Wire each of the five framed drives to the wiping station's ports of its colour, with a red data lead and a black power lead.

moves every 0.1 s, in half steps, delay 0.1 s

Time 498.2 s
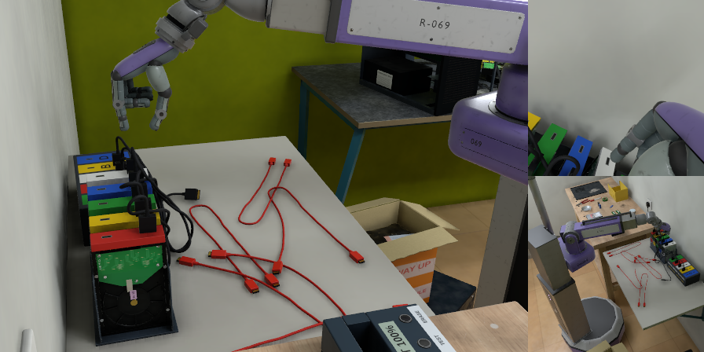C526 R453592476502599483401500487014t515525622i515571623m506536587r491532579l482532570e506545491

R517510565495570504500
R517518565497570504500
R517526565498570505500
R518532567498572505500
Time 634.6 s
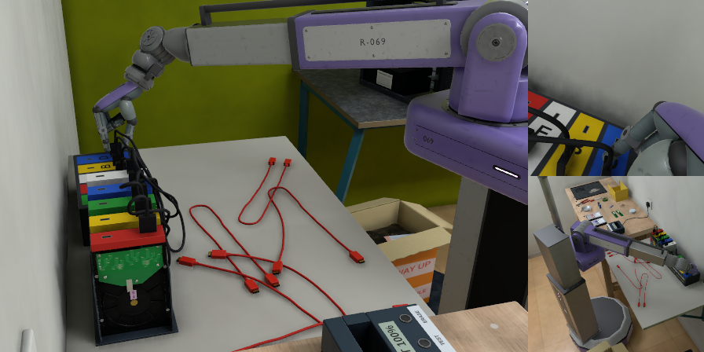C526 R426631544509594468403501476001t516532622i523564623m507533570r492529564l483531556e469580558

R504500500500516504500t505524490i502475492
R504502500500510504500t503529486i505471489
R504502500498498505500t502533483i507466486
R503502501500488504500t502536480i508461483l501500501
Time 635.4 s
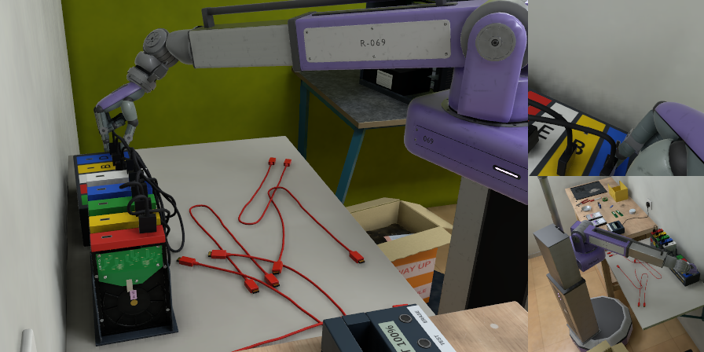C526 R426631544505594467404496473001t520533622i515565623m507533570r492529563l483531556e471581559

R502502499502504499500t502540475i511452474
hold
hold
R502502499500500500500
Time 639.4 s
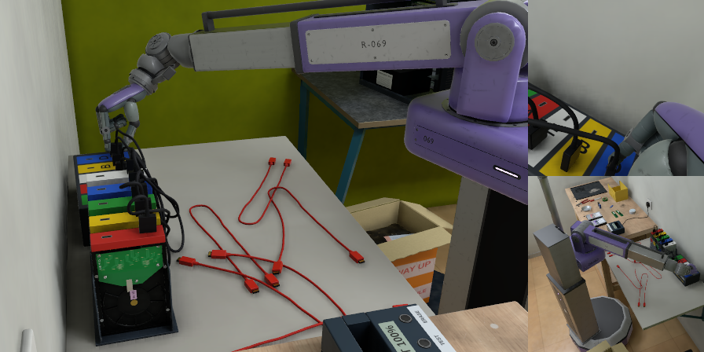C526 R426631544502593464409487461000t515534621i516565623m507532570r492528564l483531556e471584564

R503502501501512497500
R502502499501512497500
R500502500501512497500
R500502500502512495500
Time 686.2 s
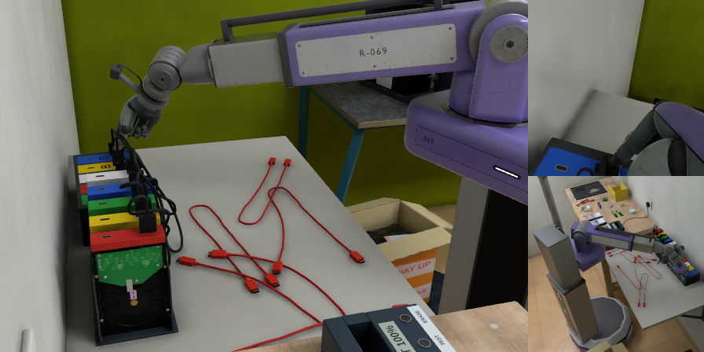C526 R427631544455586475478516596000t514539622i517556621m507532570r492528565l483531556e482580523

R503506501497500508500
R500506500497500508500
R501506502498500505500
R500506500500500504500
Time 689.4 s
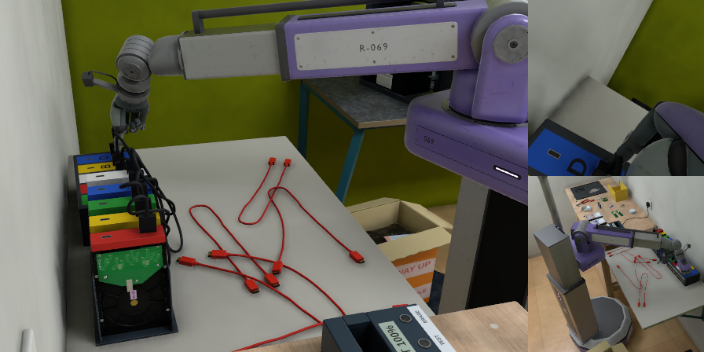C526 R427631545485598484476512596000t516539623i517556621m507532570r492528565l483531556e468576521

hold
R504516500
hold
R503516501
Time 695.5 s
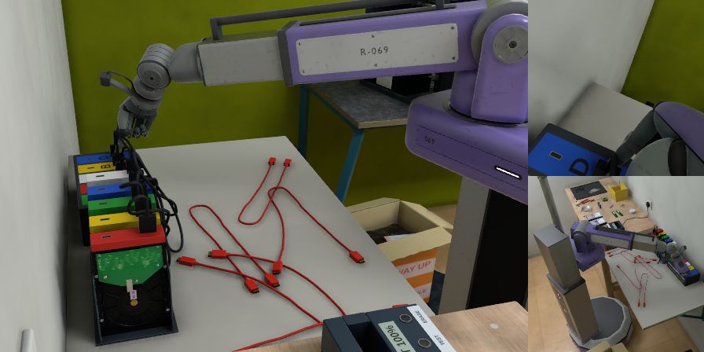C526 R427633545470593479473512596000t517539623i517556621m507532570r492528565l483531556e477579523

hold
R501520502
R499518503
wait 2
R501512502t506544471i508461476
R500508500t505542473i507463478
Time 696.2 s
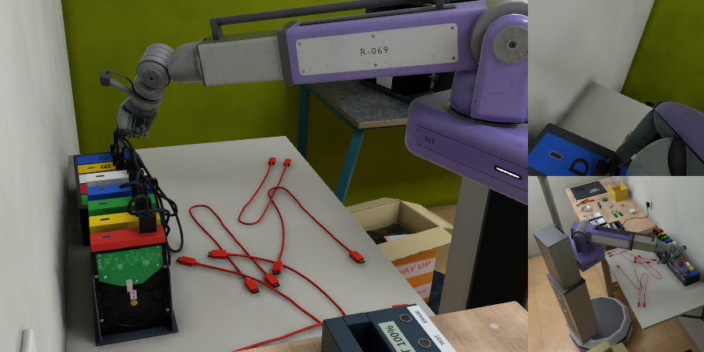C526 R427633545470593480473512596000t516539623i517556621m507532570r492528565l483531556e477579523

R500504500t505541475i507465480
R500500500t505540476i507466481
R501498502t505539477i506467482
R501496502t505538478i506468483
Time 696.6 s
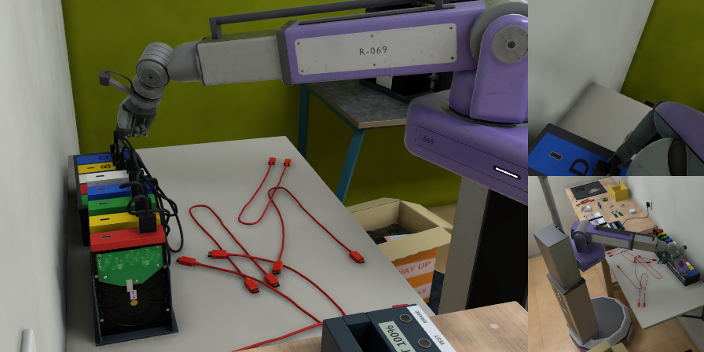C526 R427632545471593480474513596000t516539623i517556621m507532570r492528565l483531556e476579522

hold
Ri506469484
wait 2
Rt502520492i503483494r500500499
R503500501t501500500i501500500r500499500l499500500
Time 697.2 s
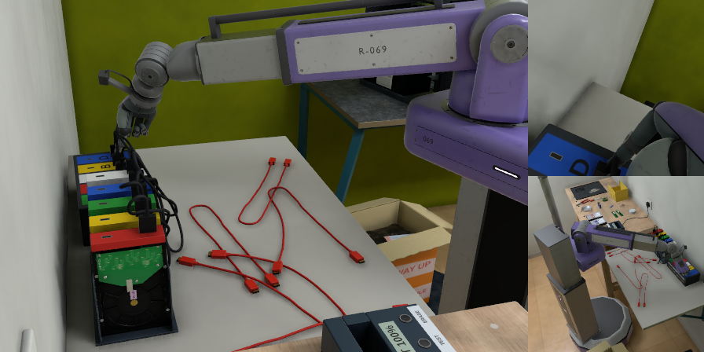C526 R427632545471593479474513596000t516539623i517556621m507533570r492528565l483531556e476578522

Rt500499500i499500500r499500500l499500500
Ri499501500r500500499l501500500
R500498500t499500499i499501500r500501500l501500500
R502496499
R507492501t500497499i499505501m500500501r500500501l500500501
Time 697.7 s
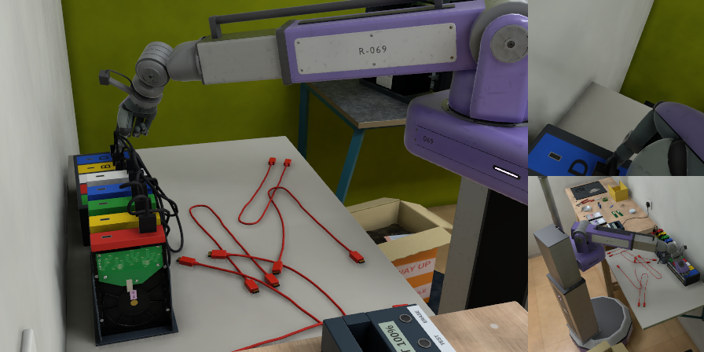C526 R427632545471593479474513596000t516535624i517558622m507532570r492529565l483531556e477578523

R512488503t499493498i498508501m500501508r500500503l500500506
R518482505m500501511l500499507
R521478508t500497499i499503500m500502511r499502509l499501507
R526472508i500499500m500500506l500501505
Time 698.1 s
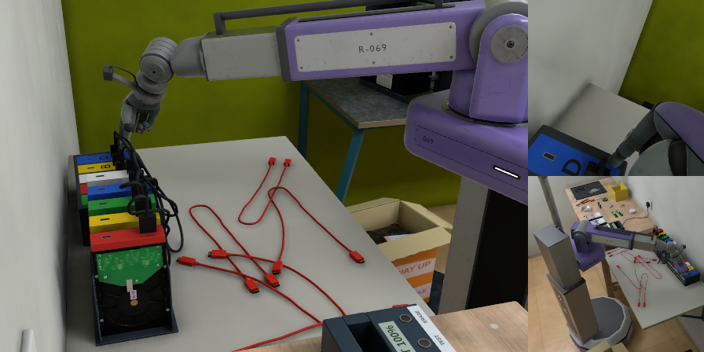C526 R430629545471593479474513596005t515530622i515565623m507533579r492529569l483530561e478577523

R528466509t500501500m500501503r499502506
R528460509m500501503r500501504l500501506
R526456508m500503504r500501503l500501506
R520456506t500501500
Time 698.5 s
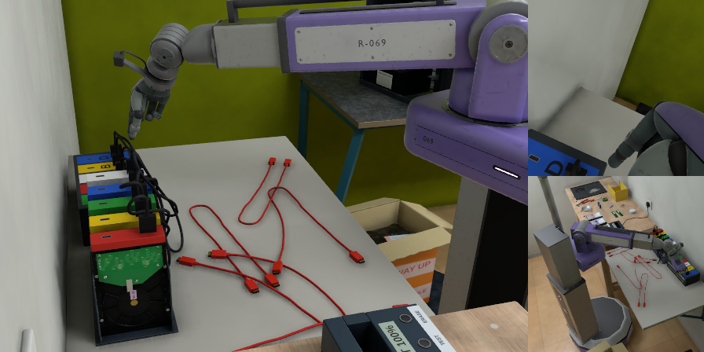C526 R434624547471593480474513596004t515530622i516564622m507534584r491531576l483531566e484571524

R515460504l500501502
R510474502
hold
hold
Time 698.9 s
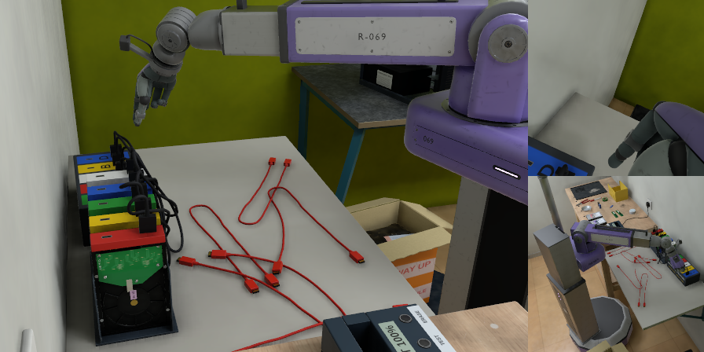C526 R438616548471593479474513596004t515531622i516564622m507537587r491532579l482532570e487565525

hold
B497503500
B489511500
B478522500
B468532500
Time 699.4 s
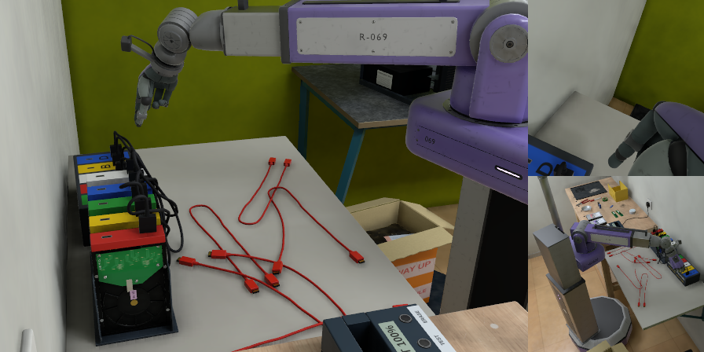C526 R438617548471594479474513596004t515531622i516564622m507537587r491532579l482532570e489565524

B463537500
B462538500
R498500501 B466534500
B474525500
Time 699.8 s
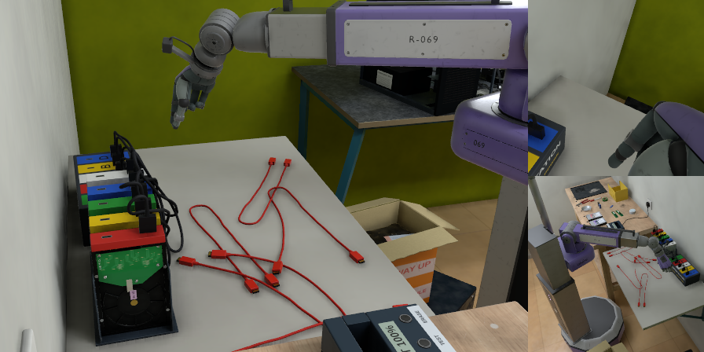C526 R461616544471593480474513596004t515531622i516564622m507537587r491532579l482532570e510565520

B485514500
hold
hold
hold
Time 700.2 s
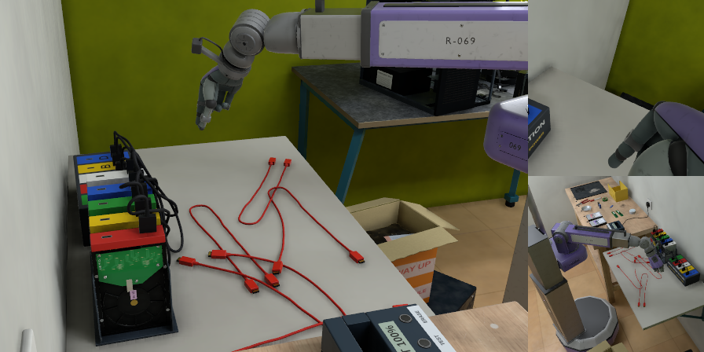C526 R471616542471593480474513596004t515531622i516564622m507537587r491532579l482532570e520565519

hold
hold
R512496525518496500500
R522496552536490501500
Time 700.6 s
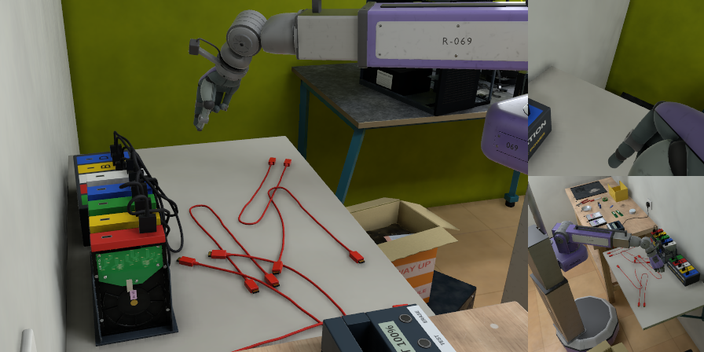C526 R470616542471593480474513596004t515531622i516564622m507537587r491532579l482532570e519565519

R531492565548482499500
R531486565556478498500
R526482554560472496500
R520480542560468496500
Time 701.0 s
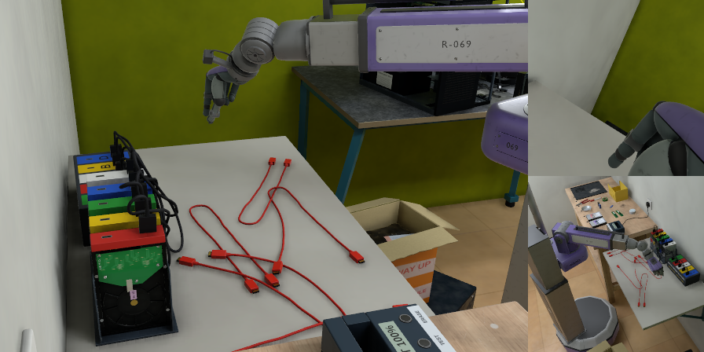C526 R475615553472596500466491593004t515531622i516564622m507537587r491532579l482532570e526569520

R512480525557466495500
R506480513555464494500
R497484499551460491500
R490490489548456489500
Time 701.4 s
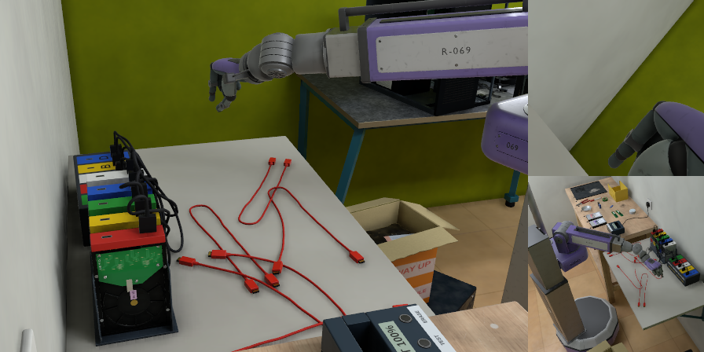C526 R478611561472591531446458573004t515531622i516564622m507537587r491532579l482532570e534574519

R484496476545454488500
R482502466544452486500
R479512455542452485500
R478522444538450482500
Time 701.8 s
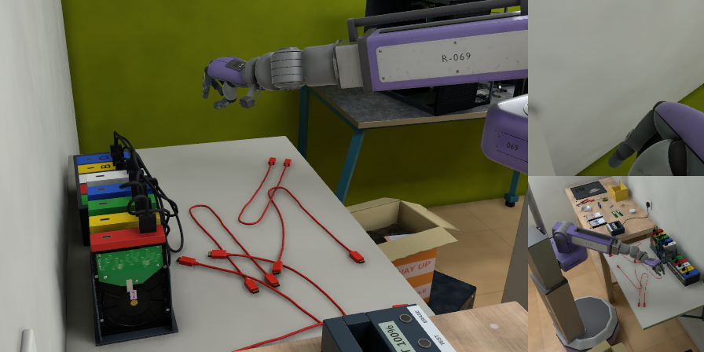C526 R475609558466579552423445533004t515531622i516564622m507537587r491532579l482532570e538578517

R479530432535446481500
R485538425533446480500
R490544417530444479500
R493548410529444477500
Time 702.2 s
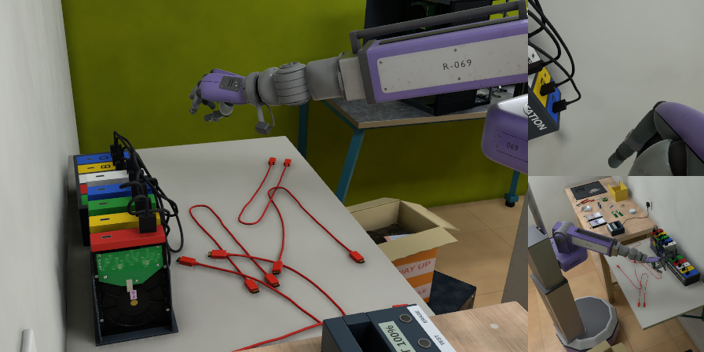C526 R470615546457570557412453490004t515531622i516564622m507537587r491532579l482532570e540584515

R498550406527444478500
R502548402523444478500
R504538401519446480500
R504530396517446483500
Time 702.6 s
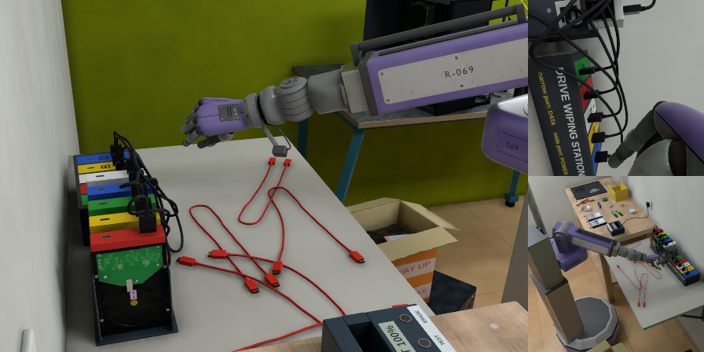C526 R469624528446566552418473450004t515531622i516564622m507537587r491532579l482532570e541588511

R505524389513448485500
R507520388511450486500
R511518387509452487500
R514516385508454489500
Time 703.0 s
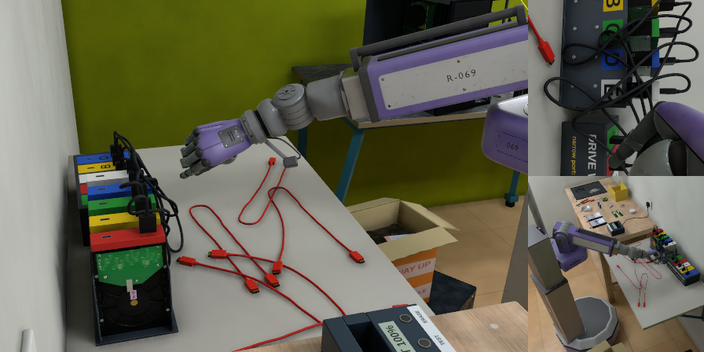C526 R470630506437568539438488422004t515531622i516564622m507537587r491532579l482532570e540588504

R518516383506456490500
R520514387506458490500
R518514397506466493500
R513518410503478496500
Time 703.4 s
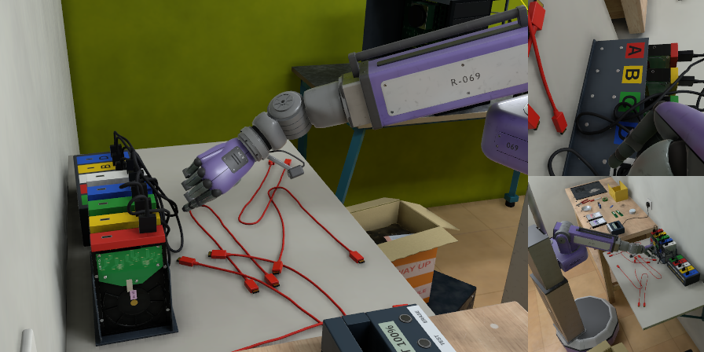C526 R473634483433570524464497407004t515531622i516564622m507537587r491532579l482532570e538588495

R509536438504494500500
R507554468507506501500
R506558493508512503500
R503546505508514503500
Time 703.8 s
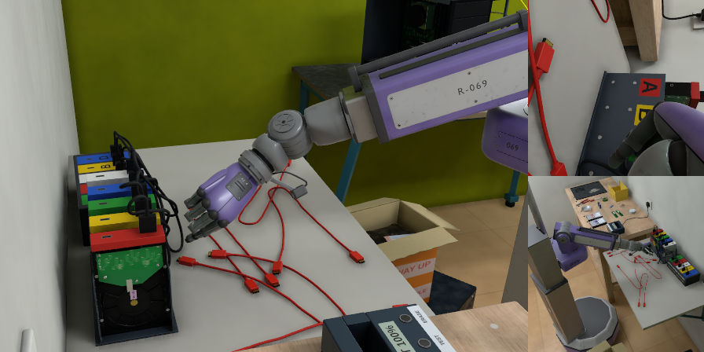C526 R475639471432570521471501404004t515531622i516564622m507537587r491532579l482532570e538593485

R502526508
hold
R501500502500502500500
hold
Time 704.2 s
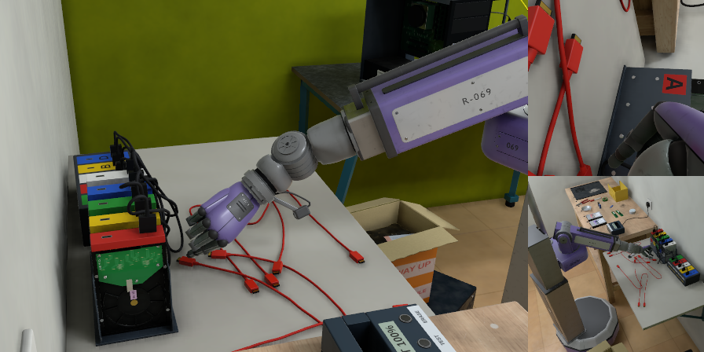C526 R475647471433568529465505407004t515531622i516564622m507537587r491532579l482532570e539598483

hold
hold
R505514497499500498500t500497500i500503500
R510528498498500496500
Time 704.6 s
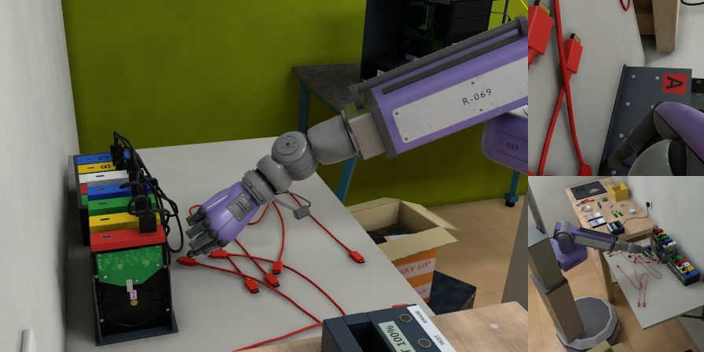C526 R475647471433568530464505407004t515531622i516564622m507537587r491532579l482532570e539598483

R508532498
R504524500
R502516499
R500510500
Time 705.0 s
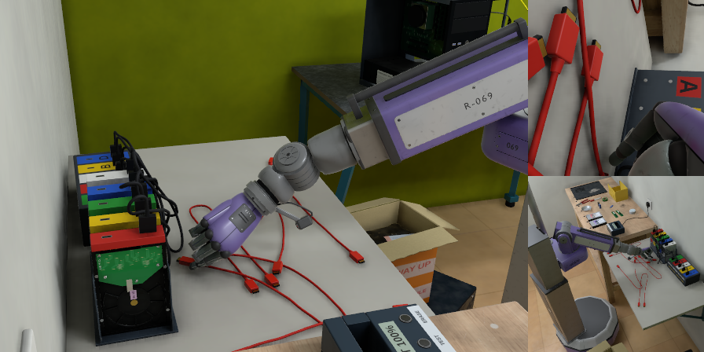C526 R477653471434569529464505407008t515528622i515567623m507537587r491532579l482532570e540602483

hold
hold
R493498503
R486498507
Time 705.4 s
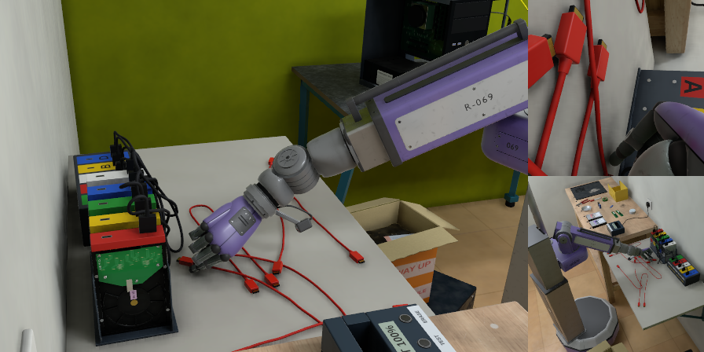C526 R477654471434569529464505407008t515528622i515567623m507537587r491532579l482532570e539603483

R479500508
R479500508
R487502506
R495504503
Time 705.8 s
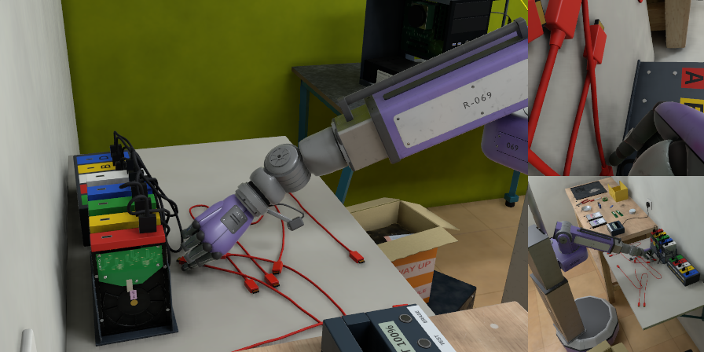C526 R473654472434569529464505407008t515528622i515567623m507537587r491532579l482532570e536604484

R500504500
R500504500
Ri500501500
hold
hold
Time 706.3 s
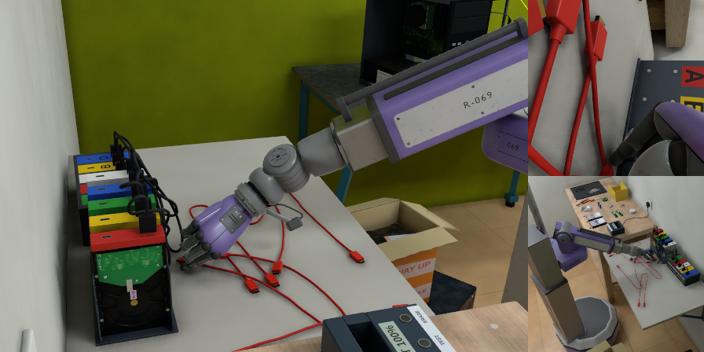C526 R473654472434569529464504407008t515528622i515567623m507537587r491532579l482532570e535604484

Rt500503500i501496499
Rt500504500i501494499
Ri501496499
Rt500504500i500498500
Ri500499500
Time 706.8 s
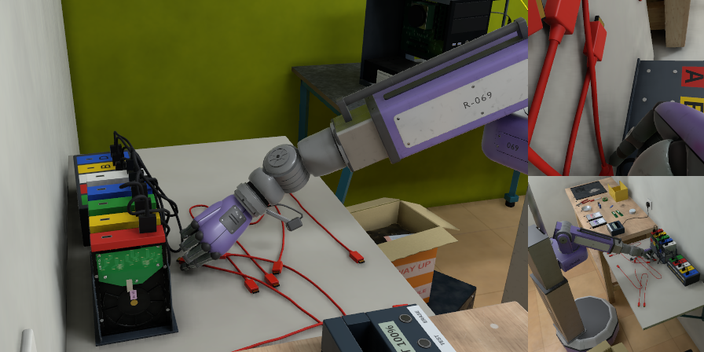C526 R473654472434569529464504407005t515532622i515566622m507537587r491532579l482532570e535604484

Rt500503500
Rt500504500i500496499
Ri501495499
Rt500503500i500496499
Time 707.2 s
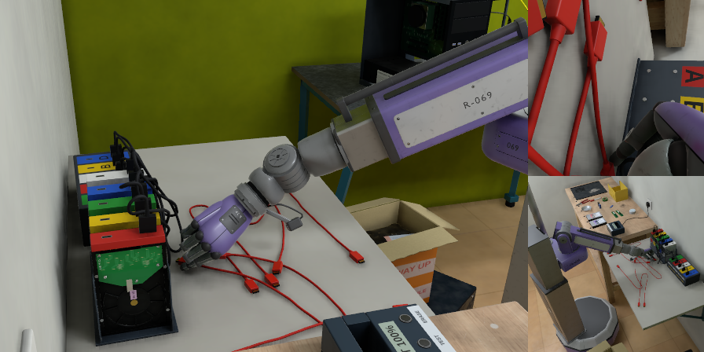C526 R473654472434569529464504407002t515535622i515566623m507537587r491532579l482532570e535604484

Rt500503500i500498500
Rt500503500i500499500
Rt500504500
Rt501501499
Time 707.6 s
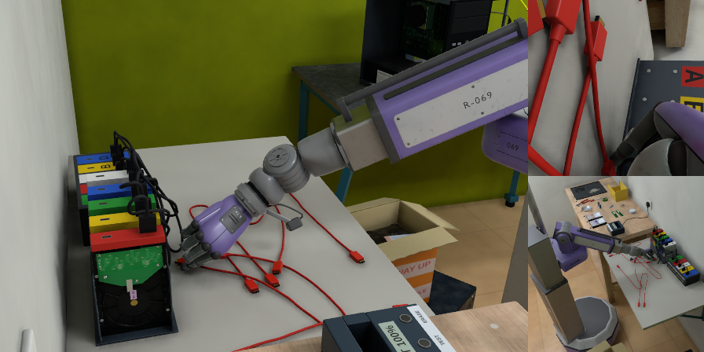C526 R473654472434569529464504407000t514538622i515566623m507537587r491532579l482532570e535604484

Rt501506497i501493499m500499498r500499497l500500499
Rt502511495i502487497m500498496r500499496l501499496
Rt502513495i502485497m500498496r500499496
Ri503484496m500498496r500499496l502499496
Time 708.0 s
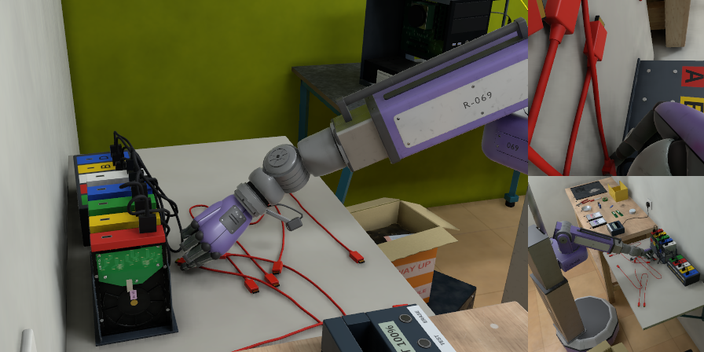C526 R473654472434569529464504407000t515540621i515566623m507536585r491531576l482532567e535604484

Ri502485497m500498496r500499496l502500496
R501500502m500498496r500499496l501500496
R503494501m500498496r500499496l501499496
R503486501t501513495i502486497m500499496r500499496l500499496
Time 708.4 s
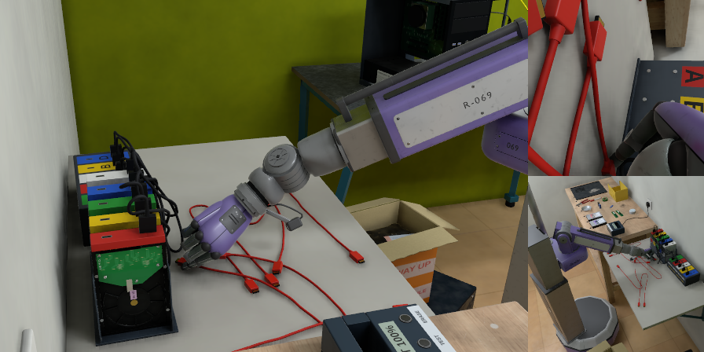C526 R473654472434569529464504407000t515539621i515564622m507534582r492530572l484531562e535604484

R502476499t501510496i501492498m500499496r500499496
R500466500t500507498i500496499m500499496r500499496
R500456500m500499496r500500496l500501499
R500460500t501506498i501494499m500499496l500501501
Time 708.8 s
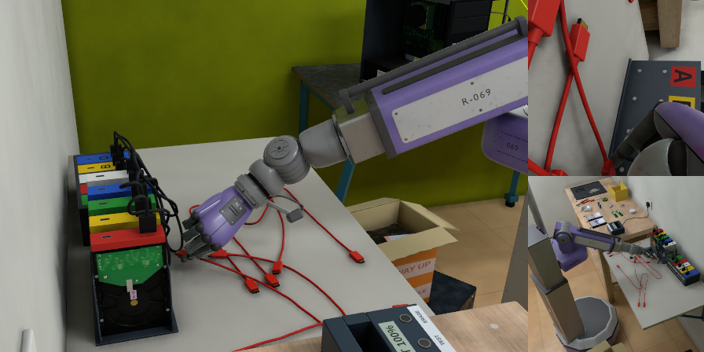C526 R473649472434569529464505407000t515539621i515565622m507533577r492528568l483530559e536600484

hold
hold
hold
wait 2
R504470509487508491500t501507498i501492499m500500499r500501498
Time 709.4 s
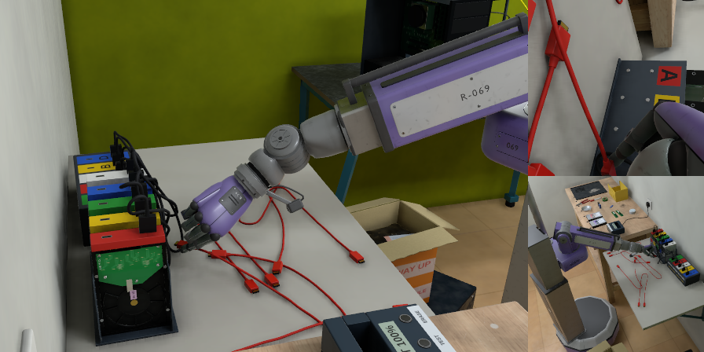C526 R473645472434569529464505407000t515539622i516565623m507533574r492529567l483531559e536596484

R507442519475516481500
R506426526466520474500m500500498l501500500
R502430528462522471500t501509497r500500497
R498432529459524469500t501511495i501491498m500500498l501500499
